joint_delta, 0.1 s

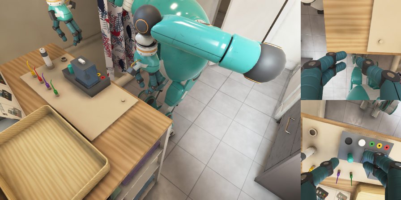R joints 128 65 -72 99 113 -101 -53, 479 -139 1040, -2 2 -100, -49 87 3, 45, tips 0 -31 145, 12 30 146, -12 31 146. L joints 127 95 -74 127 -62 97 -15, 374 263 1016, -1 0 -100, 22 -98 0, 17, tips 0 18 146, 12 -16 147, -12 -16 146. Torso joints 386. Base. Camera 646 604 1451, -43 -49 -76, -78 62 4

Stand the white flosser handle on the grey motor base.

R478525495452469490461501t500500500i500501500m500501500 L500500500500500500500501t500500500i500500500m500499500 B500500500
